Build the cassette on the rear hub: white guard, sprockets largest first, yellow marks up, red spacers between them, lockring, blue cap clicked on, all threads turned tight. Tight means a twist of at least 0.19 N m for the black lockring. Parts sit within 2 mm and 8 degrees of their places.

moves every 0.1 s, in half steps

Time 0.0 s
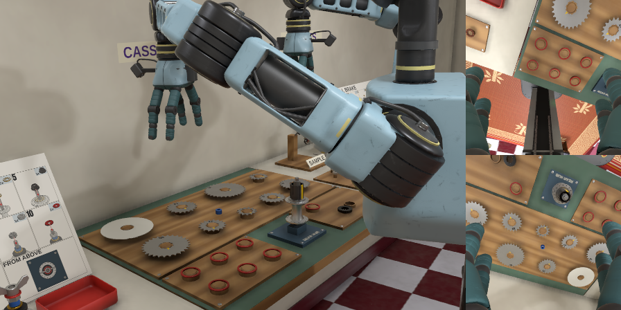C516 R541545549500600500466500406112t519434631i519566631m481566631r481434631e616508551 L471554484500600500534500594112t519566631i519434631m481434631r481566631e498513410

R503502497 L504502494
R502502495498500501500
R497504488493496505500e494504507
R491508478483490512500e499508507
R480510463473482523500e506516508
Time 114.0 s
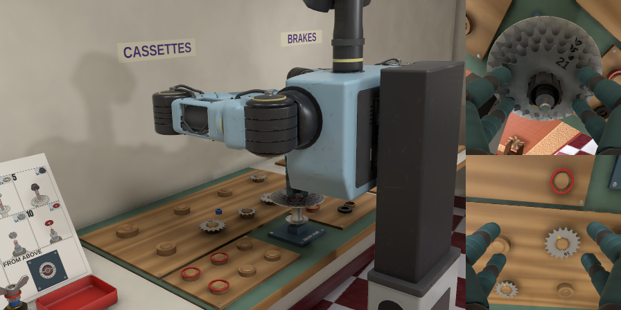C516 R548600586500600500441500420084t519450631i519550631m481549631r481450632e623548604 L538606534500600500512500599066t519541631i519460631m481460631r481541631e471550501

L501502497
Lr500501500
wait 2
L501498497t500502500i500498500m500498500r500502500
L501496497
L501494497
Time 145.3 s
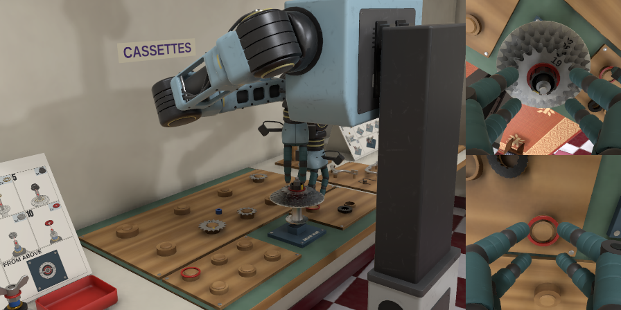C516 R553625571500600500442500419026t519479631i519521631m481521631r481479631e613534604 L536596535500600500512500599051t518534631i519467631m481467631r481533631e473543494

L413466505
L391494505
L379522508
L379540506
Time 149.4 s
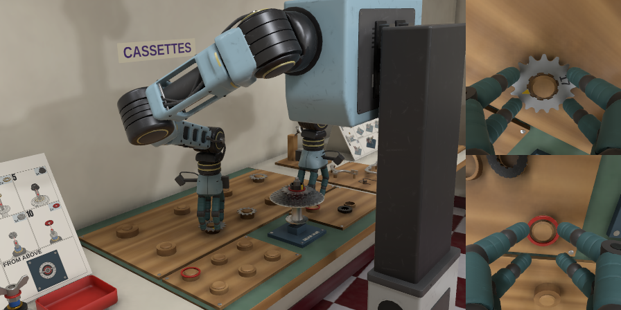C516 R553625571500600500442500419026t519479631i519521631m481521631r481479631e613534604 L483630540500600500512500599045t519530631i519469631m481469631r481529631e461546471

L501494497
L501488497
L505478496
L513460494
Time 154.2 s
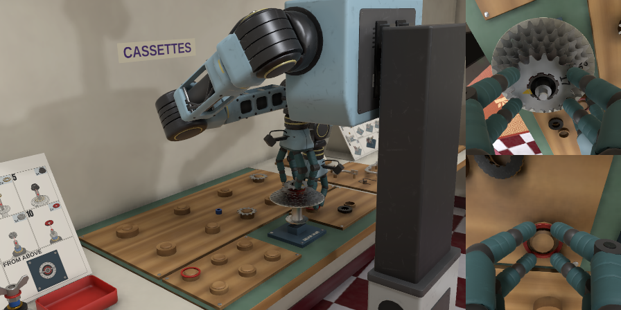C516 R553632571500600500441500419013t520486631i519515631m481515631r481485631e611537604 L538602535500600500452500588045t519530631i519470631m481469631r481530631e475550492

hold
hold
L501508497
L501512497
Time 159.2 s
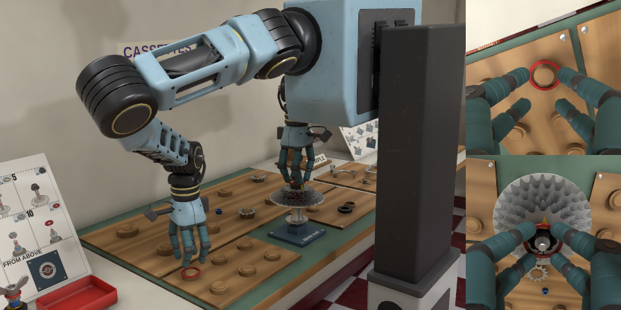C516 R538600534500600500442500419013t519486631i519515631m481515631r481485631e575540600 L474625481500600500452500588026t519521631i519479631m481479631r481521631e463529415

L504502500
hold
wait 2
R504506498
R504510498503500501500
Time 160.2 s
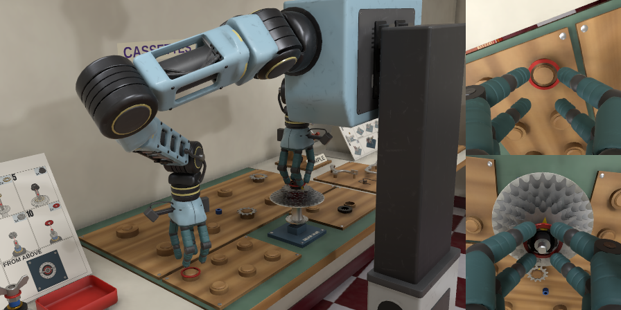C516 R538601534499600501441501419013t519486631i519515631m481515631r481485631e574540600 L474625481500600500452500588026t519521631i519479631m481479631r481521631e463529415

hold
R507504501
R503504503
R502504504
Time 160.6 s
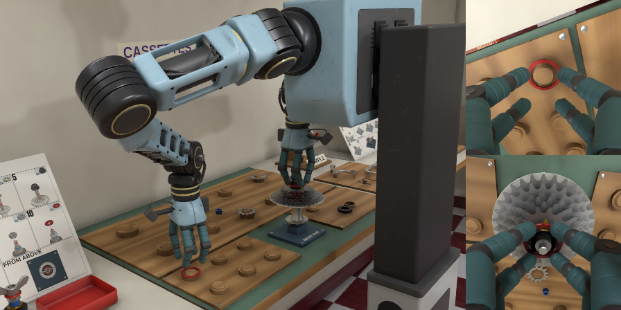C516 R538601534499600501442500419013t519486631i519515631m481515631r481485631e575541600 L474625481500600500452500588026t519521631i519479631m481479631r481521631e463529415

R500504500
R501504497
R502502495
R504502494
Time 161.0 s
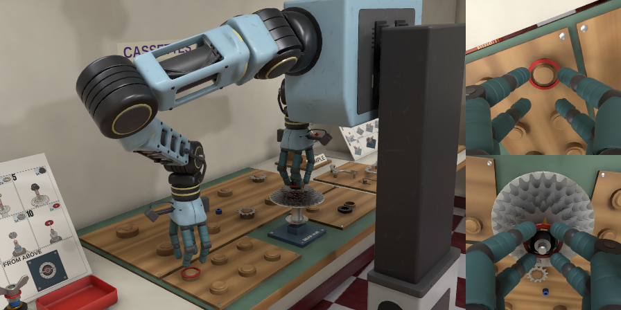C516 R538601534500600501441501419013t519485631i519515631m481515631r481485631e575541600 L474625481500600500452500588026t519521631i519479631m481479631r481521631e463529415

R505504496
R506508499
hold
hold
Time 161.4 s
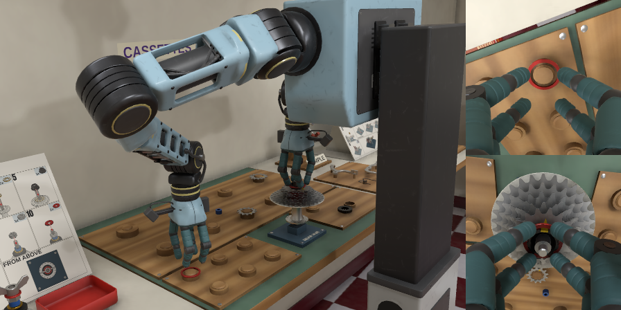C516 R538602534499600501442501419013t519485631i519515631m481515631r481485631e575541600 L474625481500600500452500588026t519521631i519479631m481479631r481521631e463529415

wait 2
R504506498
R504510498i500488495m500486494
R504510498t499505498i500492496m500490496r500509496
R504508498t499499500i500499499m500499499r500502499
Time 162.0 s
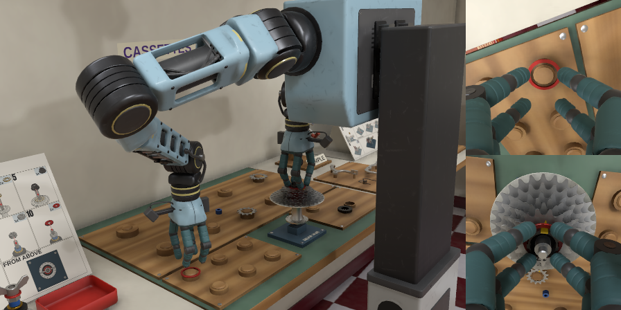C516 R538603534499600501441501419013t519485631i519515631m481515631r481484631e575541599 L474625481500600500452500588026t519521631i519479631m481479631r481521631e463529415

Rt499495500i500505500m500504500r500496500
Ri500506501m500505500r500496500
Rt500496500m500506500r500495500
Rr500497500
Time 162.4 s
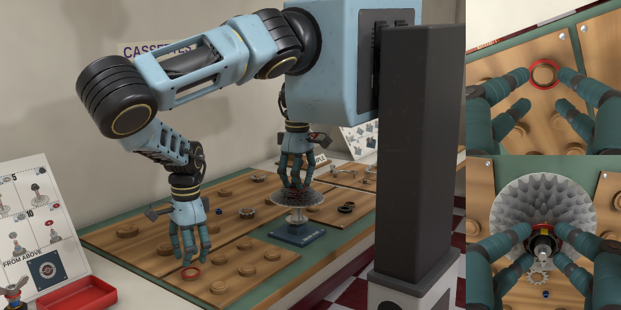C516 R538603534500600501441501419022t519481631i519519631m481519631r481481631e575542599 L474625481500600500452500588026t519521631i519479631m481479631r481521631e463529415

Ri500501500m500501500r500499500
hold
R504500498
Rt500498500i500502500m500501500r500498500
R504496498
R504496498
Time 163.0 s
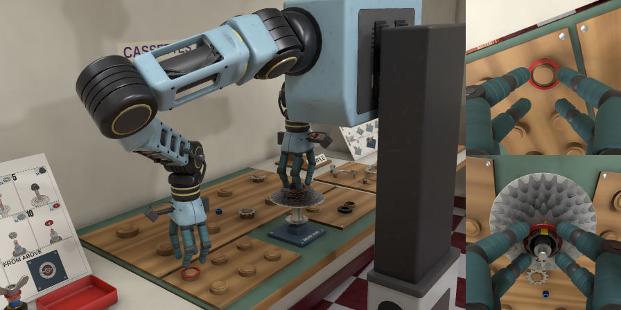C516 R538603534499600501441501419026t519479631i519521631m481521631r481479631e575541599 L474625481500600500452500588026t519521631i519479631m481479631r481521631e463529415

Rm500501500
hold
hold
R504476500t500494500i500506500m500506500r500494500
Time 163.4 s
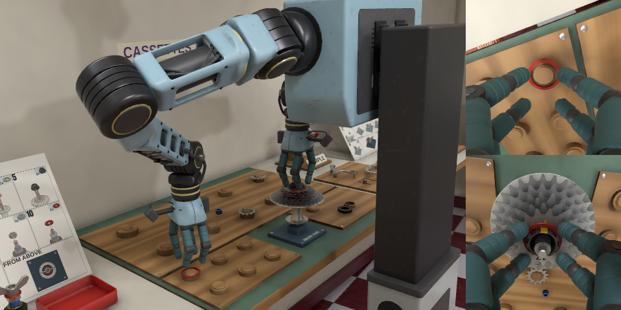C516 R538602534500600501441501419028t519478631i519522631m481522631r481478631e575541599 L474625481500600500452500588026t519521631i519479631m481479631r481521631e463529415

R503452507497500499500t500490500i500510500m500510500r500491500
R494446542497498499500
R487458582
R480482617500494500500e585442540
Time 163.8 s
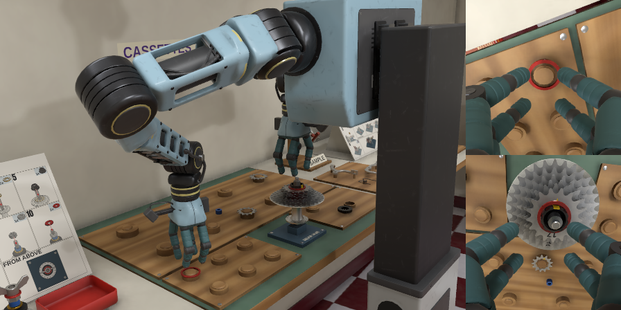C516 R536594542500600500442500418046t519469631i519531631m481531631r481470631e579536603 L474625481500600500452500588026t519521631i519479631m481479631r481521631e463529415

R477500634500494500500
R475514641500492500500r500499500
R475522641
R475528641503492501500
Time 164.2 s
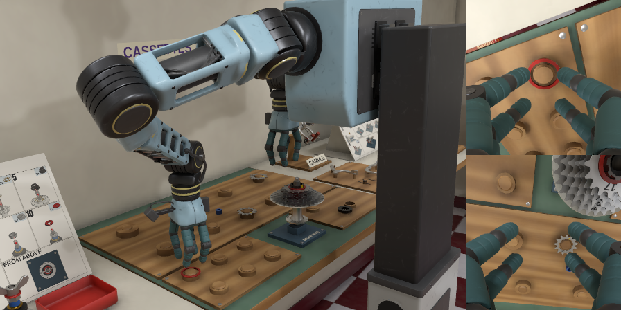C516 R532596565500600499445499416047t519468631i519532631m481531631r481469631e594529607 L474625481500600500452500588026t519521631i519479631m481479631r481521631e463529415

R475532639503492501500
R477536638503492501500
R477540638503492501500
R477544638503492501500
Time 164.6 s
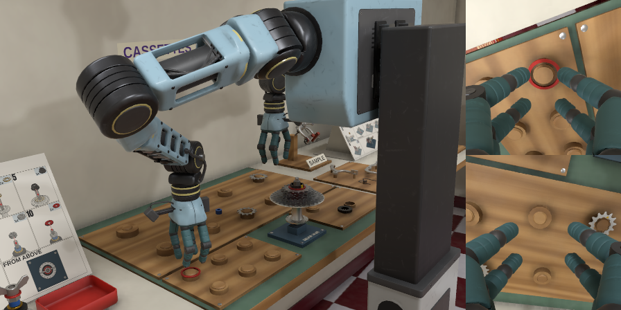C516 R527602589500600499450499414047t519468631i519532631m481531631r481469631e601527608 L474625481500600500452500588026t519521631i519479631m481479631r481521631e463529415

R478546636503492501500
R478546636503492501500e458510498
R477546634503494501500
R475546635503494501500
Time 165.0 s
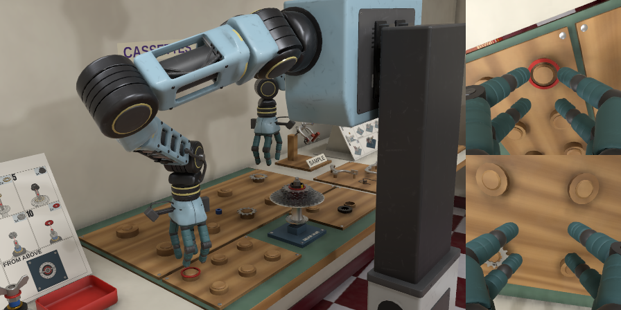C516 R523609612500600499453499412047t519468631i519532631m481531631r481469631e599528608 L474625481500600500452500588026t519521631i519479631m481479631r481521631e463529415

R476548632503494501500
R477552629503494501500
R480554622503494501500
R485556598
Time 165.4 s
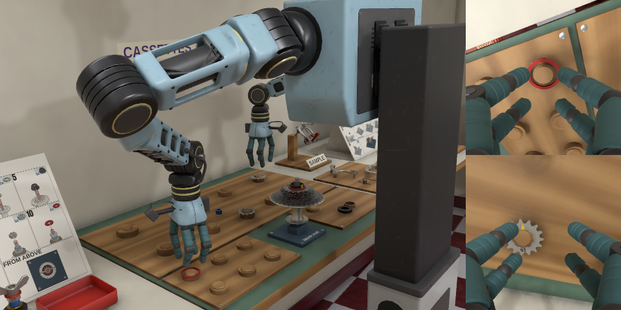C516 R519617634500600499456499410047t519468631i519532631m481531631r481469631e590532606 L474625481500600500452500588026t519521631i519479631m481479631r481521631e463529415

R489554572
R495540539
R501522513502500499500
hold
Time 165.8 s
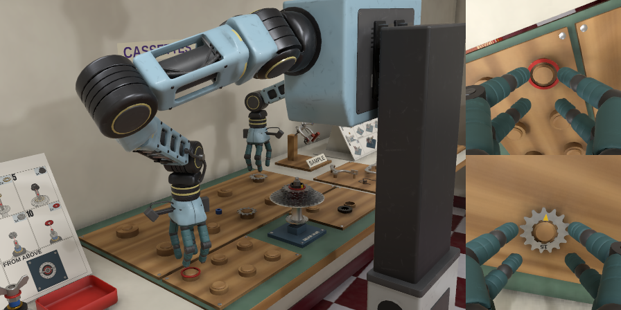C516 R518623642500600499457499410047t519468631i519532631m481531631r481469631e581537603 L474625481500600500452500588026t519521631i519479631m481479631r481521631e463529415

hold
hold
hold
R504498494
R504500494
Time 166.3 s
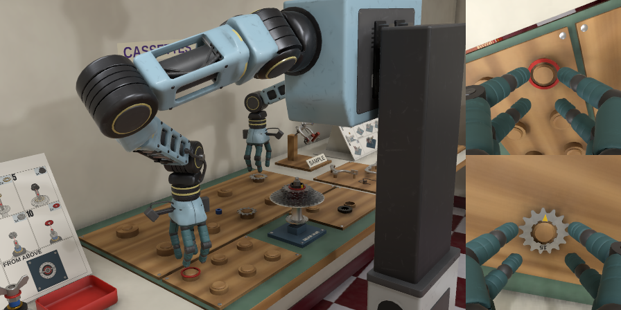C516 R518624642500600499457500410047t519468631i519532631m481531631r481469631e580537603 L474625481500600500452500588026t519521631i519479631m481479631r481521631e463529415

R503512492
R505524491
R505532491
R507534491
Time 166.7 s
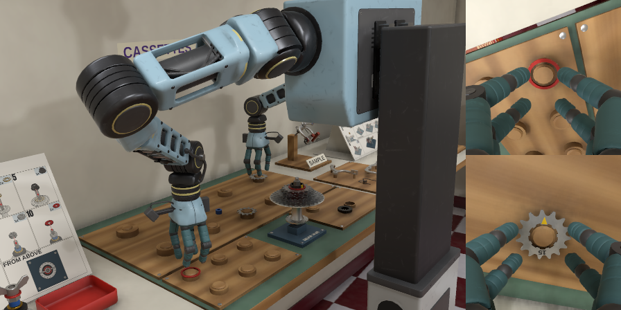C516 R517628641500600499457499410047t519468631i519532631m481531631r481469631e578539602 L474625481500600500452500588026t519521631i519479631m481479631r481521631e463529415

R507524491
R508512492
R508502492
hold
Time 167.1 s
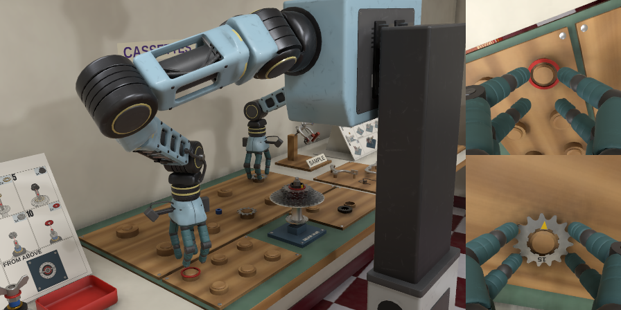C516 R517631641500600499456500410047t519468631i519532631m481531631r481469631e576541600 L474625481500600500452500588026t519521631i519479631m481479631r481521631e463529415

hold
Rt500506500i500494500m500494500r500506500
Rt500512500i500488500m500488500r500512500
Rt500501500i500496500m500498500r500503500
Rt500504499i500492498m500492498r500508498
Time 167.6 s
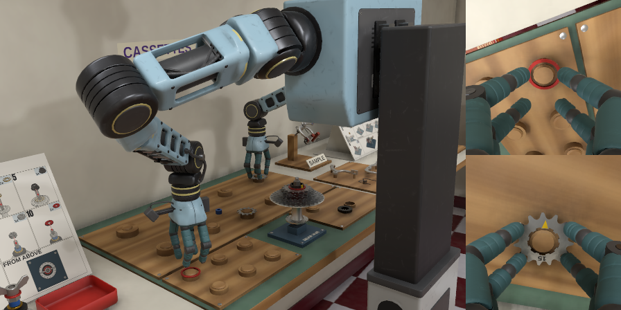C516 R517630641500600499457500410037t519474631i519528632m481526632r481473632e576541600 L474625481500600500452500588026t519521631i519479631m481479631r481521631e463529415

Rt500507498i500487496m500489497r500512497
Rt500508498i500486496m500487496r500513496
Rt500509498i500485496m500486496r500515496
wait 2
R508496492
R508494492
R508486492
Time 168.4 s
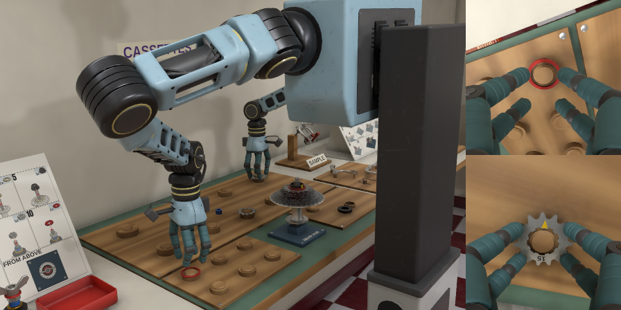C516 R517630641501600499457500410037t519473631i519527631m481526631r481473631e576541600 L474625481500600500452500588026t519521631i519479631m481479631r481521631e463529415

R509476490
R509460476
R514448457501502502500e528470519
R519440427 Le488502518
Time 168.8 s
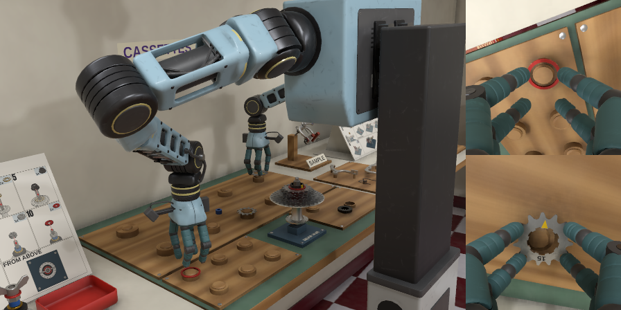C516 R517625639500600500456500410037t519473631i519527631m481526631r481473631e582538603 L474625481500600500452500588026t519521631i519479631m481479631r481521631e463529415

R525440400500504500500
R527442380500506500500
R527446371500508500500
R528450366500508500500
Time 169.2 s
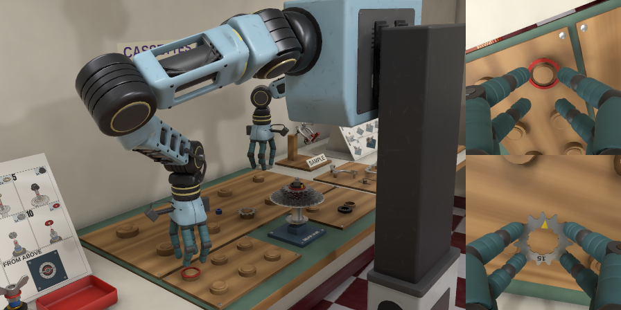C516 R521616622499600501454501411037t519473631i519527631m481526631r481473631e594531607 L474625481500600500452500588026t519521631i519479631m481479631r481521631e463529415

R527452365497508499500
R527454365497510499500
R525456365497510499500
R525456365497510499500
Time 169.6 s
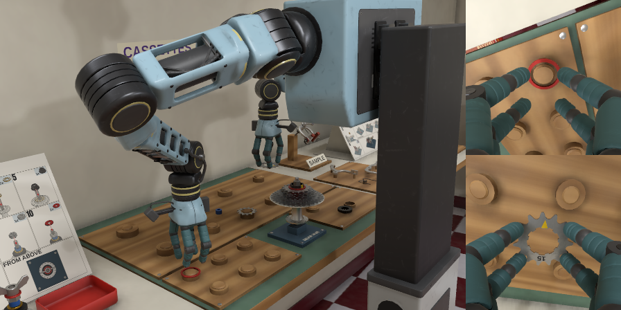C516 R524608600499600501449500414037t519473631i519527631m481526631r481473631e600529608 L474625481500600500452500588026t519521631i519479631m481479631r481521631e463529416

R527458365499508498500e477494501
R527460365499508498500
R529462364499508498500
R530464361497510499500
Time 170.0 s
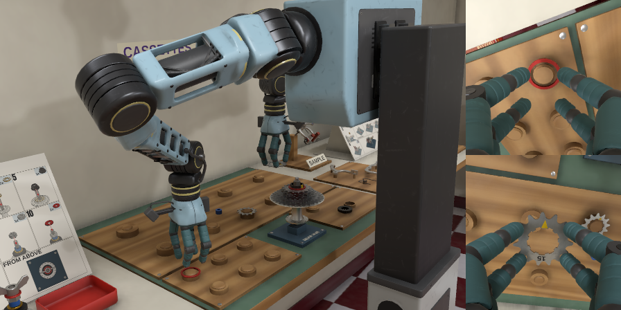C516 R528601578499600501445501416037t519473631i519527631m481526631r481473631e598528608 L474625481500600500452500588026t519521631i519479631m481479631r481521631e463529416

R531464363497510499500
R532468362497508499500
R534472361499506498500
R537478362499506498500
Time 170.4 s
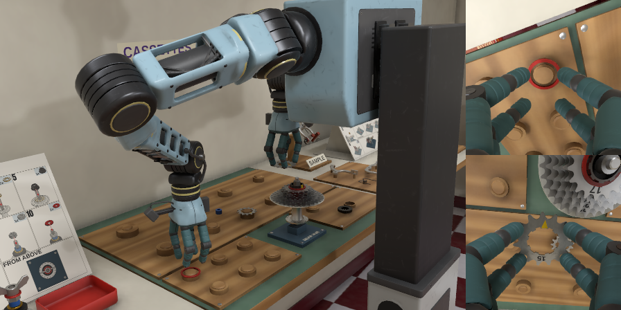C516 R532595556499600501441500419037t519473631i519527631m481526631r481473631e589530607 L474625481500600500452500588026t519521631i519479631m481479631r481521631e463529416

R536486370499506498500e410526473
R531504393
R525522422
R517538454
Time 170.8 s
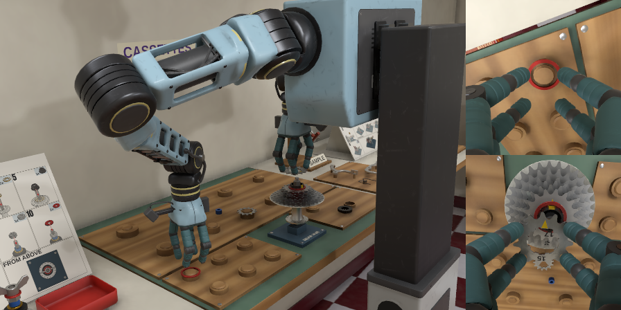C516 R537594537500600501439501421037t519473631i519527631m481526631r481473631e575536602 L474625481500600500452500588026t519521631i519479631m481479631r481521631e463529416

R511546480
R506536493
R504522498
hold
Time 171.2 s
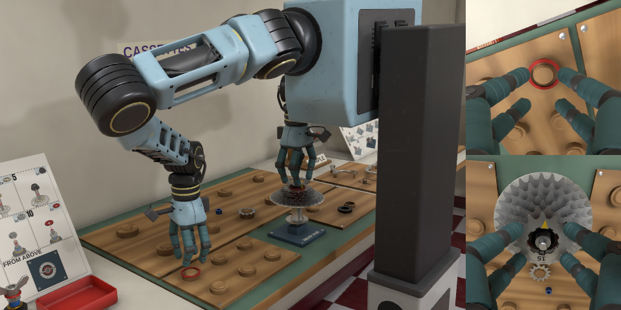C516 R538600534500600501439501421037t519473631i519527631m481526631r481473631e574539600 L474625481500600500452500588026t519521631i519479631m481479631r481521631e463529416

hold
hold
R503504501498496501500 L504516498
R503508501497494499500 L502528499
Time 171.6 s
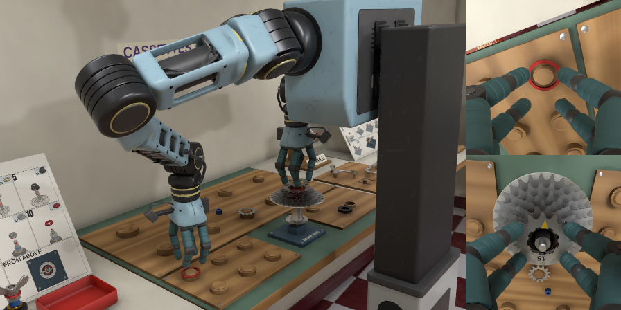C516 R538600534500600500440500420037t519473631i519527631m481526631r481473631e574539600 L474626481500600500452500588026t519521631i519479631m481479631r481521631e463529416

R502510499 L502538499
L502538499
R503506497 L504528498
R506504498 L504518498
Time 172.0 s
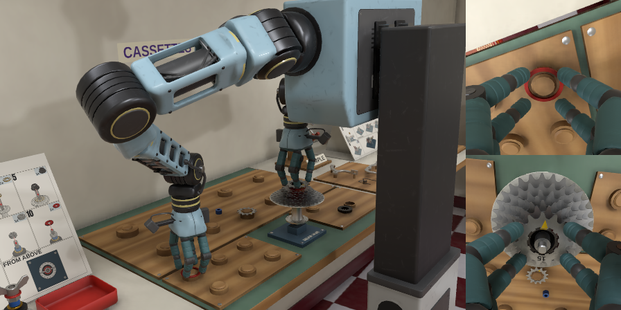C516 R537601534501600499441500419037t519473631i519527631m481526631r481473631e575539600 L474631481500600500452500588026t519521631i519479631m481479631r481521631e462532418

R506504499 L504508498
R505502502 Lt500495500i500505500m500505500r500495500
R503502503 Li500509500m500510500r500491500
R501502502 Lt500495500i500504500m500505500r500496500
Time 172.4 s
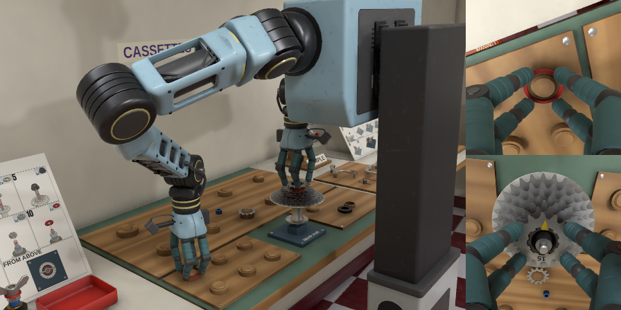C516 R538601535501600499441500419037t519473631i519527631m481526631r481473631e575539600 L474632481500600500452500588017t519517631i519484631m481484631r481516631e462532418

R500504500 Lt500495500i500504500m500505500r500496500
R498504496 Lt500497500i500501500m500502500r500499500
R502504495 Lt500497498i500505498m500505498r500494498
R504504494 Lt500494497i500510496m500510496r500490496
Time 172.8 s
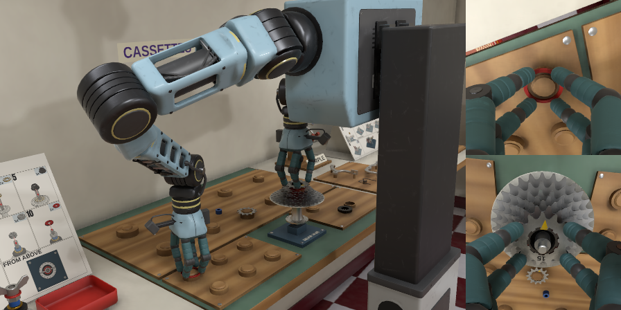C516 R537602535501600499441500419037t519473631i519527631m481526631r481473631e575539600 L474632481500600500452500588015t519515631i519484631m481485631r481515631e462532418

R505506496 Lt500492496i500514494m500514494r500487494
R504506498 Li500514495r500487495
R504506500 Lm500513495
hold
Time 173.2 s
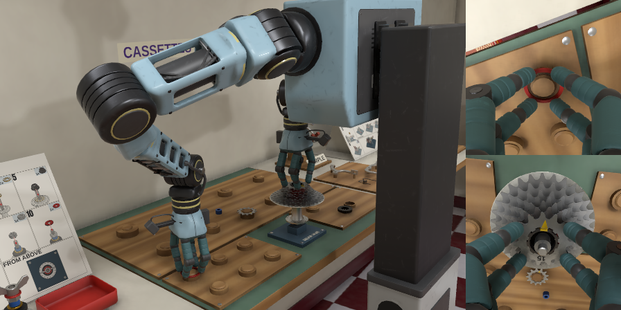C516 R537602535501600499441500419037t519473631i519527631m481526631r481473631e575540600 L474632481500600500452500588014t520515630i519484631m481486631r481515631e462532418

hold
hold
R502504499
R502506499r500514496
Rt499506499i500489498m500491498r500510498
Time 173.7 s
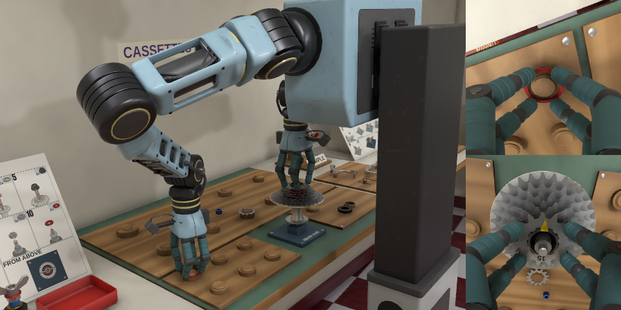C516 R537603535501600499441500419037t519473631i519527631m481526631r481473631e575540600 L474632481500600500452500588014t520515630i519485631m481486631r481515631e462532418

Rt499501500i500497499m500498499r500503499
Rt499497500i500502500m500504500r500497500
Rt499497500i500503500m500505500r500496500
Rt500496500i500503500
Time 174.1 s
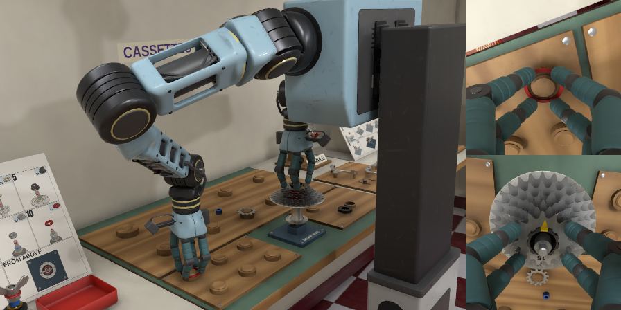C516 R537603535501600499441500419041t518471631i519529631m481529631r481471631e575540600 L474632481500600500452500588014t520515630i519485631m481486631r481515631e462532418

Rt500498500
Rm500501500r500499500
R504500498t500498500i500502500m500502500r500498500
R504496498i500502500
hold
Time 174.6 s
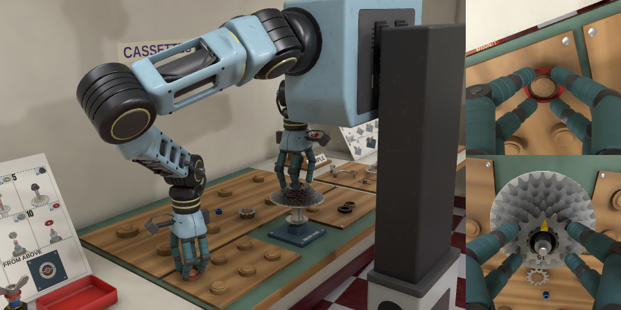C516 R537602535501600499441500419046t518468631i519531631m481531631r481469631e575540600 L474632481500600500452500588014t520515630i519485631m481486631r481515631e462532418

R504496498
hold
hold
hold
R504480498501500502500 L504498498
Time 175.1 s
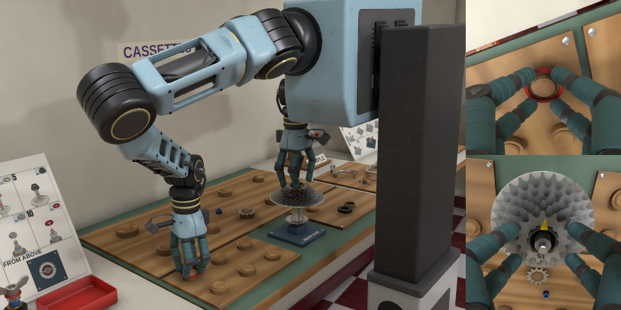C516 R537602535501600499441500419047t518468631i519531631m481532631r481468631e575540600 L474632481500600500452500588014t520515630i519485631m481486631r481515631e462532418

R501460502t500505500i500496500m500496500r500504500 L504496498
R480448519 L504488498
R455454541t500501500i500498500m500498500r500502500 L504480500
R431480562t500504499i500492498m500493499r500508498 L515462509
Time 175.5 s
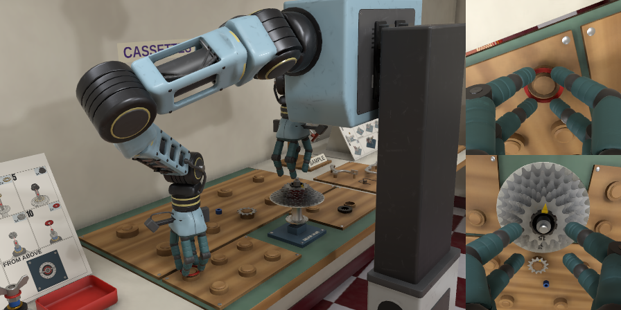C516 R534594537500600500441500419041t518472631i519529631m481529631r481471631e575536602 L474630481500600500452500588014t520515630i519484631m481486631r481515631e462531417

R420510571t500501500i500497500m500498500r500503500 L531448522
R419542574t500505500i500493499m500493499r500507499 L554438540
R421562571t500500501i500502501m500501501r500498501e491504495 L575434557
R427580568 L589434571
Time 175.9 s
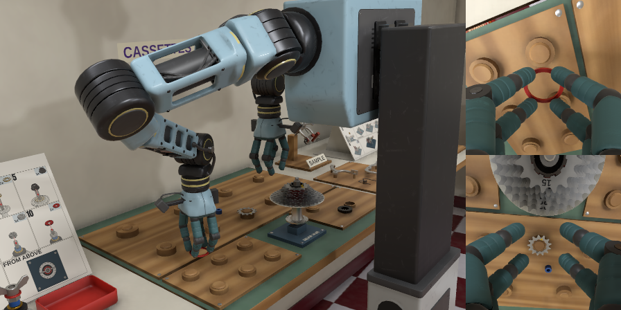C516 R520598549501600499441500419032t518475631i519524631m481524630r481476630e575534602 L481620487500600501452500588014t520515630i519484631m481486631r481515631e461531420

R434590563 L596436576
R439598556t500499500i500502500 L599440579e469542620
R448600551m500501500 L600442581e475540635
R462594538 L602444580e484538646
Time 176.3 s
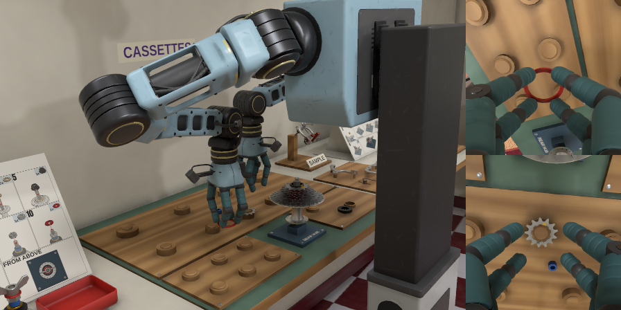C516 R509613559501600499441500419037t518473631i519527631m481526631r481473631e572538600 L496610500500600500452500588014t520515630i519485631m481486631r481515631e456538436

R476578525 L602446580
R489554511503498503500 L603448582
L603450582
L605452583
